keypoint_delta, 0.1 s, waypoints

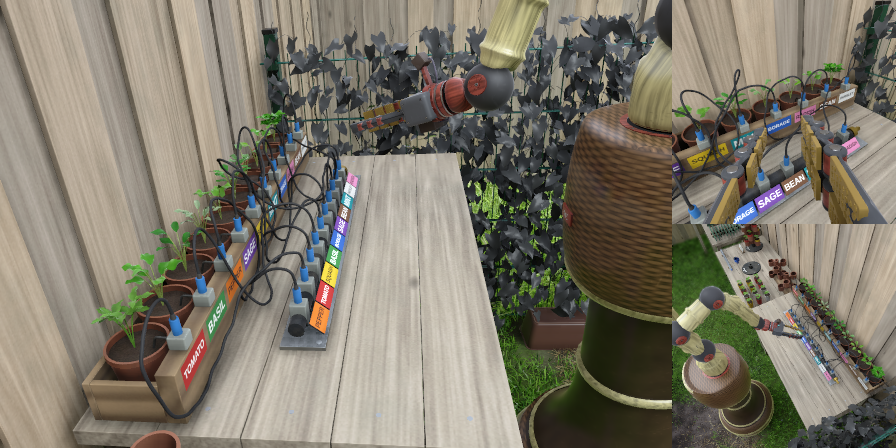R 41 322 1082, -73 35 59, 62 0 78, 40. Base. Camera 579, -3 45 89, 100 7 0

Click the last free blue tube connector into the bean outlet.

done
